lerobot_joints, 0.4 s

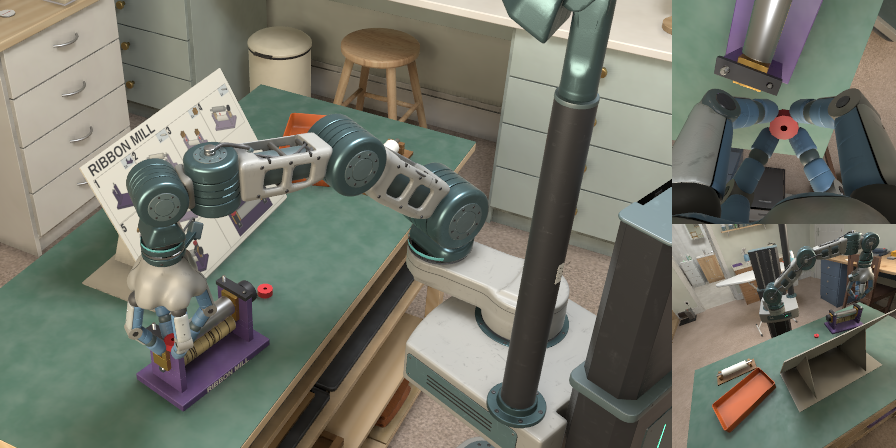R joints -14 -68 43 48 11 88 -94, 306 527 152, 1 0 -100, -97 26 0, 22, tips 0 -21 157, 21 0 156, 0 20 157, -20 0 157. Torso joints 507. Base. Camera -579 1028 1090, 59 -55 -59, -67 -74 2
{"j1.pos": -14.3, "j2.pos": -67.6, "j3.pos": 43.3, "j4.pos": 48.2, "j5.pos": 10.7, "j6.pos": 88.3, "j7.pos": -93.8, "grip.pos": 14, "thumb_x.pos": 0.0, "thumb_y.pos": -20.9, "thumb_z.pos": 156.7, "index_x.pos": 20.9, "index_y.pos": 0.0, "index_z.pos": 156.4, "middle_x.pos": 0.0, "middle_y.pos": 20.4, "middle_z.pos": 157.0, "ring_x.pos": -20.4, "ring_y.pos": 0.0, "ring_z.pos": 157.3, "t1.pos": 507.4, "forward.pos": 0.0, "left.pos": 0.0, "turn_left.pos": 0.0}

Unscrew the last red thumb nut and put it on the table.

{"j1.pos": -5.6, "j2.pos": -86.0, "j3.pos": 59.9, "j4.pos": 30.1, "j5.pos": 33.9, "j6.pos": 89.8, "j7.pos": -55.5, "grip.pos": 5, "thumb_x.pos": 0.0, "thumb_y.pos": -10.2, "thumb_z.pos": 151.9, "index_x.pos": 4.1, "index_y.pos": -1.0, "index_z.pos": 148.4, "middle_x.pos": -1.0, "middle_y.pos": 3.5, "middle_z.pos": 149.1, "ring_x.pos": -2.6, "ring_y.pos": -1.0, "ring_z.pos": 148.4, "t1.pos": 509.2, "forward.pos": 0.0, "left.pos": 0.0, "turn_left.pos": 0.0}
